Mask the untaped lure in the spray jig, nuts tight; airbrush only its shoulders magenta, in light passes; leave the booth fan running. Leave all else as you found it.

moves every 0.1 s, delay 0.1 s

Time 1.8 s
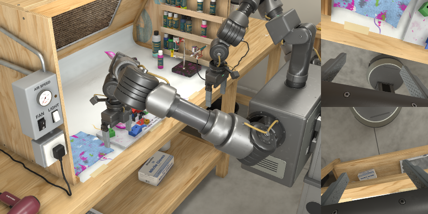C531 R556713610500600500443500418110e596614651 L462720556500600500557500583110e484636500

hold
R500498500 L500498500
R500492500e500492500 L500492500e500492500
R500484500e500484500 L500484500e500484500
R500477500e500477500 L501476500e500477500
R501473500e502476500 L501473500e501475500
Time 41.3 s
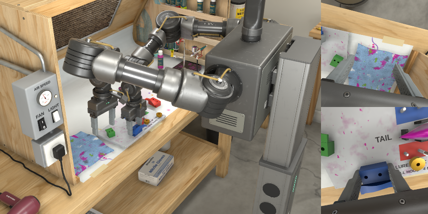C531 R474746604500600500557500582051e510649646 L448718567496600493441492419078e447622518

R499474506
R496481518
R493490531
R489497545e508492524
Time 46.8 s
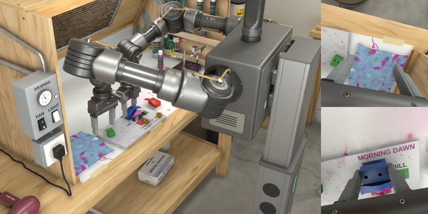C531 R467744634500600500558499582051e514646660 L448718567496600493441492420078e447622518

R500508499
hold
hold
hold
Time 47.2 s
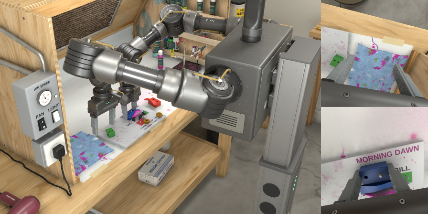C531 R467747634500600500558500582051e514648660 L448718567496600493441492420078e447622518

R500501499500500500510
R500501499500500500508
hold
hold
hold
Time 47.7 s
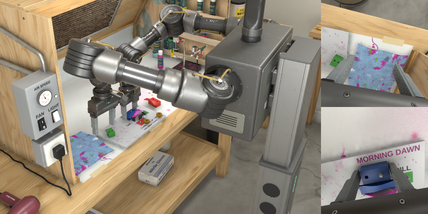C531 R467747634500600500558500582059e514648660 L448718567496600493441492419078e447622518

hold
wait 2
R500488500
R501476500
R503470498
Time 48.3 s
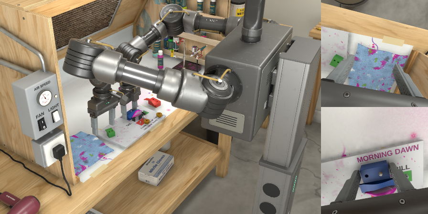C531 R467745634500600500558500582059e514648660 L448718567496600493441492419078e447622518

R508475495500499500492
R520484488500495500500
R531493480500491500485e505486508
R537499476500490500500e504492507
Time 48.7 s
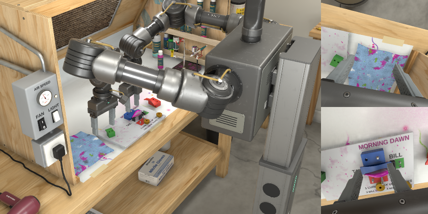C531 R472736630500600500554500584045e516640663 L448718567496600493441492419078e447622518

R536501477500491500500e503496506
R528502482499493500500e501501502
R518502488499495499500
R509500494 L500500500
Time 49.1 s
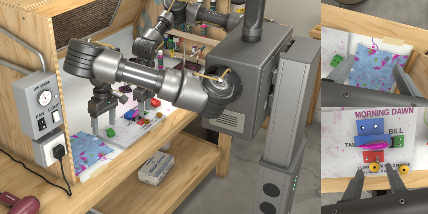C531 R485736622499600500544500590044e517638665 L448718567496600493441492419078e447622518

hold
hold
hold
R500512500
R499523500
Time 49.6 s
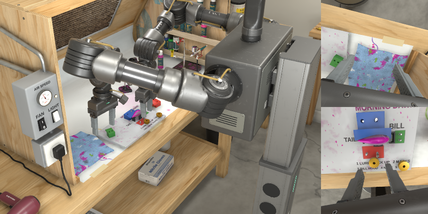C531 R486736621500600500543500590044e517638665 L448718567496600493441492420078e447622518

R500527500501500500500
R500521501
R500512500
hold
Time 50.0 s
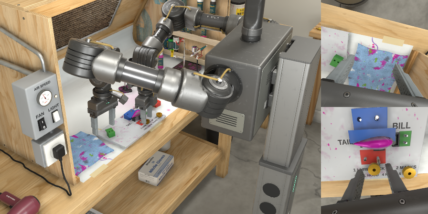C531 R486745621500600500543499590044e516645664 L448718567496600493441492419078e447622518

hold
R500499501500500501471
hold
R500500500
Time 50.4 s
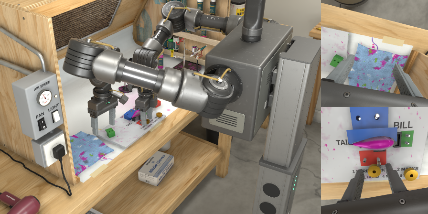C531 R486746621500600500543500590044e516645664 L448718567496600493441492419078e447622518

hold
hold
hold
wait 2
R500487500
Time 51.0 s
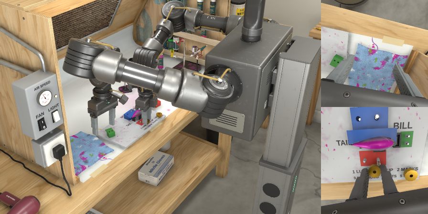C531 R486746621499600501543500590025e516645664 L448718567496600493441492420078e447622518

R500475499
R496469497
R491473492
R478482480
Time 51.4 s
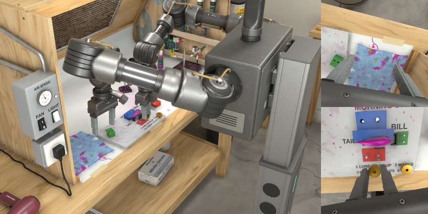C531 R486739621499600500543500590025e517640664 L448718567496600493441492420078e447622518

R468492470500500499500
R467503468
R472511474
R484521485
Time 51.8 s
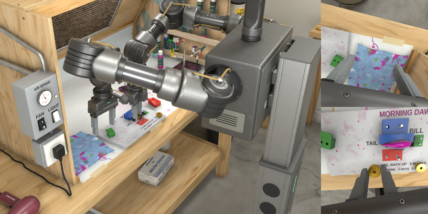C531 R475734611501600500543499590025e512639652 L448718567496600493441492420078e447622518

R493527495
R499525500e498516495
R500519501e499510497
R500510500
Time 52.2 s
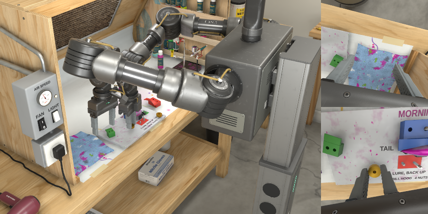C531 R470745607500600500543500590025e509647644 L448718567496600493441492420078e447622518

hold
hold
R501500500
hold
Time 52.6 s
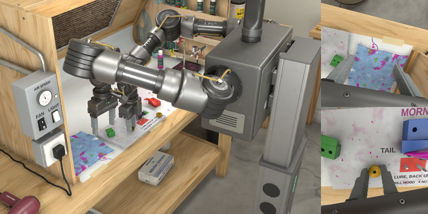C531 R470746607500600500543500590025e509647644 L448718567496600493441492420078e447622518

R501500500500500500510
hold
R500500500
hold
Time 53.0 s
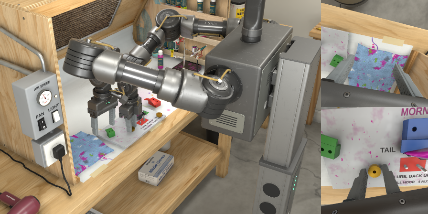C531 R471746607500600500543500590035e509647644 L448718567496600493441492419078e447622518

hold
hold
R500487500
R501475501
R502469506500497500500
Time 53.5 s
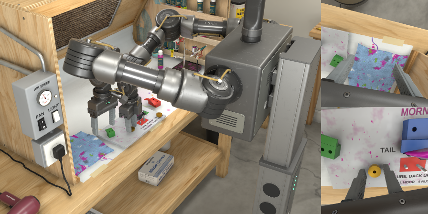C531 R470743607500600500543500590035e510644645 L448718567496600493441492419078e447622518

R506471514500492500500
R512474530499482500500
R517477544499474500500
R521480553500468500500
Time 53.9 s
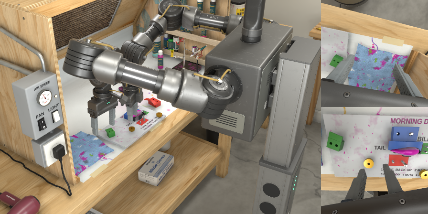C531 R473733612500600500532500595035e512637652 L448718567496600493441492419078e447622518

R523484555500467499508
R523491555500466499500e526479542
R523500555500466499520e526485539
R522510554500466500500e525493536
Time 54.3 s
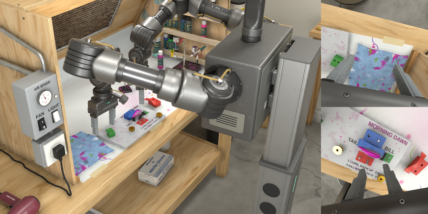C531 R482727634500600500488500599037e522627670 L448718567496600493441492420078e447622518

R522517554500467500513e524502535
R520520550500470500500e523512535
R517518543500474500503e521516531
R513514532500480500500e517518525
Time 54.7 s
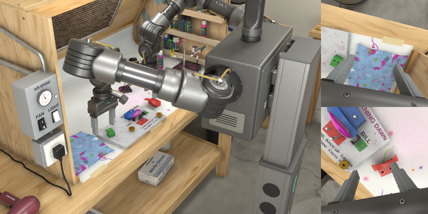C531 R491732655500600499446500584065e532627684 L448718567496600493441492419078e447622518

R508509520501487500500e512514517
R504504509e506509509
hold
R500499500500500500500
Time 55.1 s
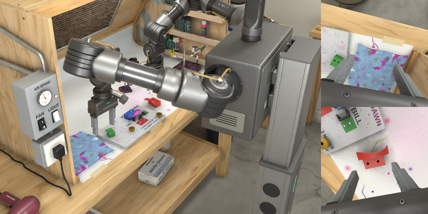C531 R495737665500600500430500571068e538632692 L448718567496600493441492420078e447622518

hold
hold
R500510499
R500520499
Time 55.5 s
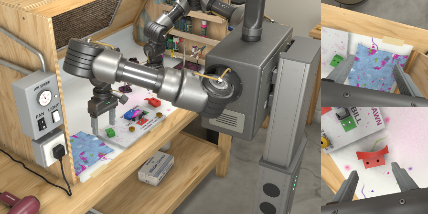C531 R495737665500600500430500571068e538632692 L448718567496600493441492419078e447622518

R500527499
R500526500
R500523500
R500517500
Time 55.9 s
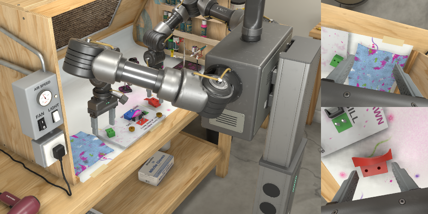C531 R495747665500600500430500571068e536639692 L448718567496600493441492420078e447622518

R500509500
hold
hold
R501500500500499500474
hold
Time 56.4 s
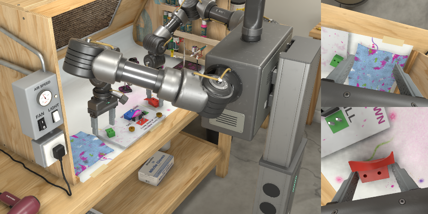C531 R494750665500600500430500571068e535643691 L448718567496600493441492420078e447622518

R500500500500500500500
hold
hold
hold
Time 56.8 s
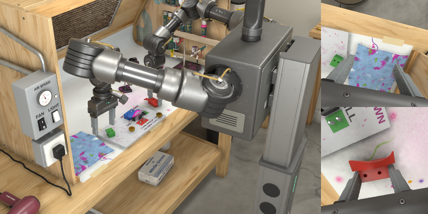C531 R495750665500600500429500571051e535643691 L448718567496600493441492420078e447622518

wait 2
R500487500
R500475500
R500466499
R500468495500502500500
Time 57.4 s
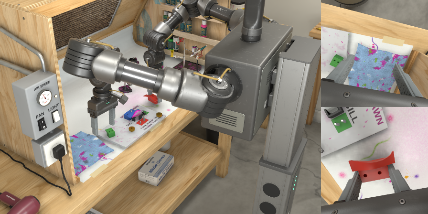C531 R494744665500600500430500571051e536639692 L448718567496600493441492420078e447622518

R496475485500514500500
R492485473500527500500
R488495461500540499500e479503478
R486499453500547499500
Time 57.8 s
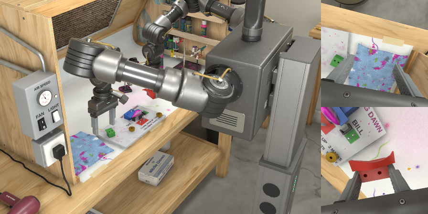C531 R492735655500600500456500590051e533634688 L448718567496600493441492420078e447622518

R485501448500550500500
R485501449500549501500
R486501450500549501500
R487501454500546500500
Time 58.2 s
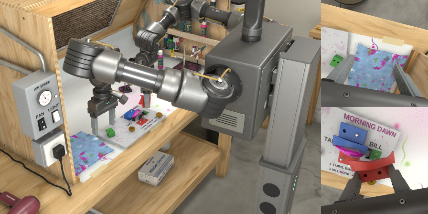C531 R485736635500600500523500597051e523640675 L448718567496600493441492419078e447622518

R490501464500536500500
R493501475500525500500
R497500488500513500500
hold
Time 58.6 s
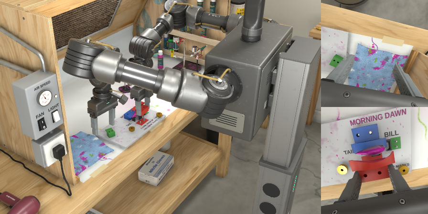C531 R482736623500600500558500582051e517644667 L448718567496600493441492420078e447622518

hold
hold
hold
R499505499
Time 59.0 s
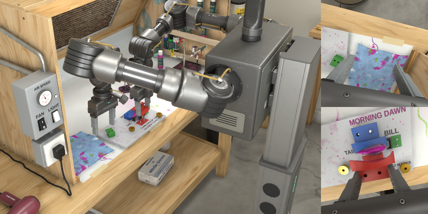C531 R482736624500600500558500581051e517644667 L448718567496600493441492420078e447622518

R499511499
R500514499
R500511500
R501506500
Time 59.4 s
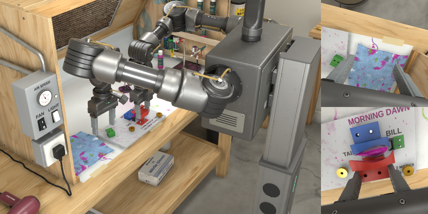C531 R482740623500600500558500581051e517646666 L448718567496600493441492419078e447622518

hold
R500500500
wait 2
R500504500
R500509500e499503498
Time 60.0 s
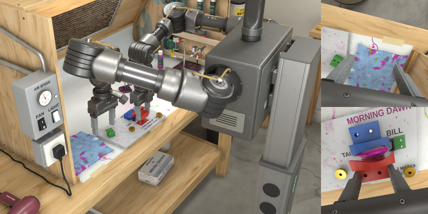C531 R482741623500600500558500581051e517647666 L448718567496600493441492419078e447622518

R500513500
R500511500
R500509500
R500508500
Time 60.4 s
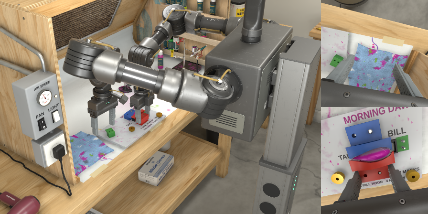C531 R482746623500600500558500581051e516650665 L448718567496600493441492420078e447622518

hold
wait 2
R500501500500500500510
R500501500500500500508
hold
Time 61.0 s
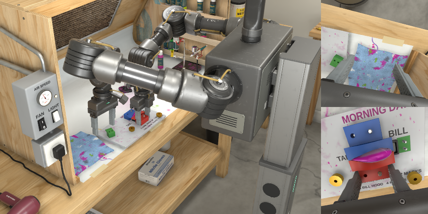C531 R482747623500600500558500581051e516651665 L448718567496600493441492419078e447622518

hold
hold
hold
R500486500 L501508514501504499492
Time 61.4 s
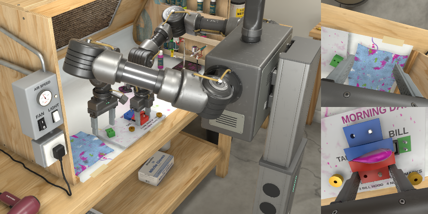C531 R482748623500600500558500581059e516651665 L448718567496600493441492419078e447622518

R501474500 L501517529502510498479
R503467505 L502526545502515498500
R508469512e508471512 L502530553503518498476
R519472525e516471525 L503531554503518498500
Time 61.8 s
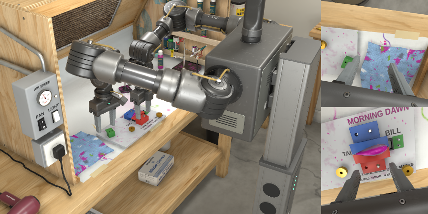C531 R483738624500600500558500581059e517646667 L449726580497600495430495429051e447627526

R529476536e525476538 L502527547503516498497
R536478545e534481547 L502520535503512499500
R538477549 L501513523502508499500
R538477549 L500506511
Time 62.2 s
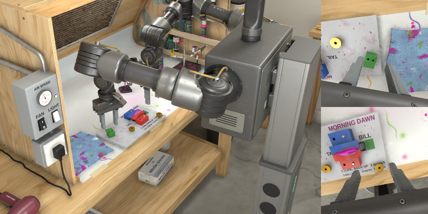C531 R494728639500600500558500581059e527635680 L450736597500600499417499444044e449635543

R538477548e546472539
R535479544e545471532
R531481539e543478527
R523487529
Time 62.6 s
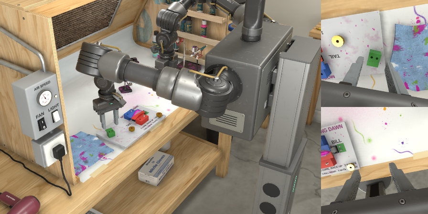C531 R509719657499600500558500581059e545625696 L450737598500600500416500446044e450637545

R515491520
R507496509
hold
R500500500
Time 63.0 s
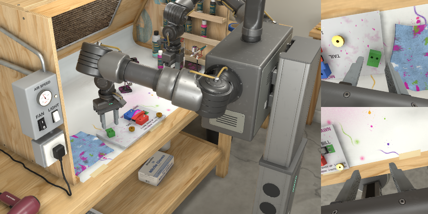C531 R515716664500600500558500581059e556623702 L450737599500600500416500446044e450637545

hold
hold
L501508500500501500500
L500516500501502500500
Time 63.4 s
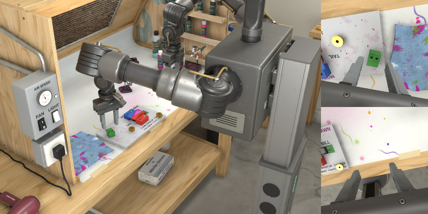C531 R515716664500600500558500581059e556623702 L450737598500600500416500446044e450637545

L500521500
L499521500
L500518500
L501513500
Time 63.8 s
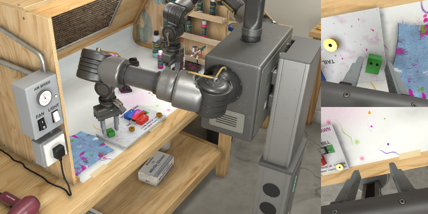C531 R515716664500600500558500581059e555623702 L450745598500600500415500447044e449642546

L500506500
hold
hold
L501500500500500500474
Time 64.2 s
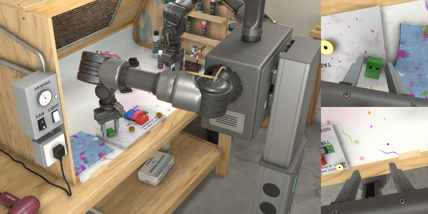C531 R515716664500600500558500581059e555623702 L450747598500600500415500447044e449645546

hold
hold
L500500500
hold
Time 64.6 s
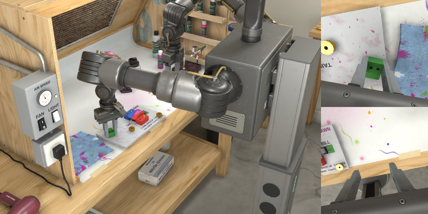C531 R515716664500600500558500581059e555623702 L450747598500600500415500447027e449645546

hold
L500489500
L500478500
L501471502500499500500e502477499
L505473505499496500500
L511481513499484500500
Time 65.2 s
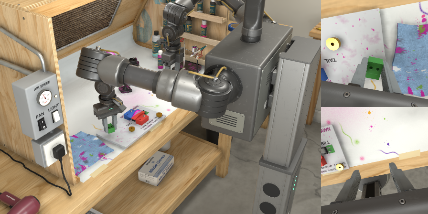C531 R515716664500600500558500581059e555623702 L450741599500600501415500447027e450640545

R500500500 L517490522500470500500
L522497529500459500500
L525499533500456500500
L527501535500455500500
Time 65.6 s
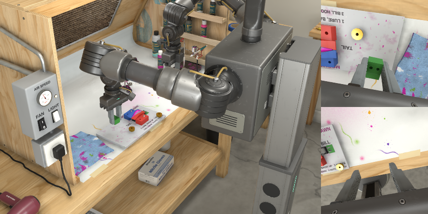C531 R515716664500600500558500581059e555623702 L456735606500600500439500421027e452639551

L527501536500454500500e517511533
L527501535500454500500e521505535
L527500535500454500500e523501534
L527501535500454500500e525501534
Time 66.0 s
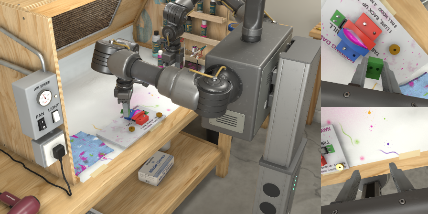C531 R515716664500600500558500581059e555623702 L467736620500600500498500400027e459643564

L527501535501454500500e527505533
L526500534501456500500e526503530
L524501530501460500500e526506527
L517500523500469500500e521505521
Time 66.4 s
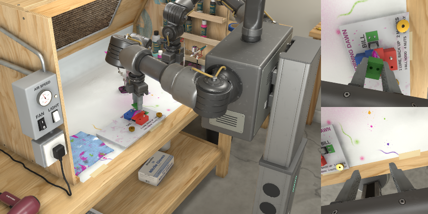C531 R515716664500600500558500581059e555623702 L478736634500600500557500418027e470644578

L512500515500479500500
L506500508500488500500
hold
hold
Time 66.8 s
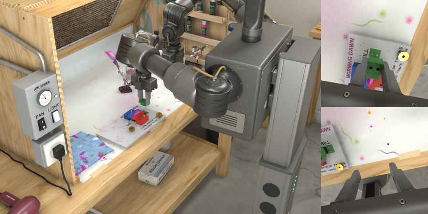C531 R515716664500600500558500581059e555623702 L483736641499600500581500442027e477646584

hold
L500508500
L501516500
L501518500
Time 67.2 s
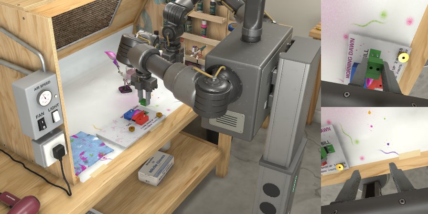C531 R515716664500600500558500581059e555623702 L483737641500600500581500442027e477647584

L500514501
L500511500
L500509500
hold
